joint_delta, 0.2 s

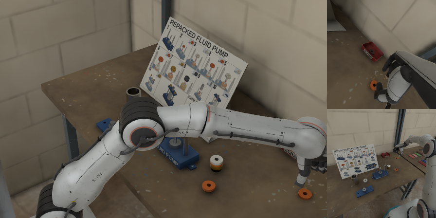R joints 27 33 72 19 61 -80, 751 -213 69, 3 1 -100, 94 35 3, 28, tips 23 32 157, 23 101 156, 9 62 106, -14 57 94, -30 55 84. Torso joints 369. Base. Camera -153 -884 1104, 41 68 -60, 86 -52 0

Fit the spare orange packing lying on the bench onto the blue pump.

R520543450497590377501t503500498i500500500m500500500r500500499l500500499 B500500500
